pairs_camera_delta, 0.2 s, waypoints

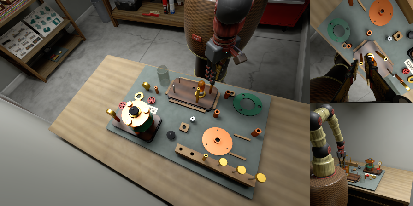R 240 -105 603, 18 48 86, -89 45 -7, 20. Base. Camera 668, -19 -49 -85

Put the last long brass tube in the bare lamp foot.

position x=-10 y=+4 z=-34 | base forward=+0 left=+0 turn_left=+0.0
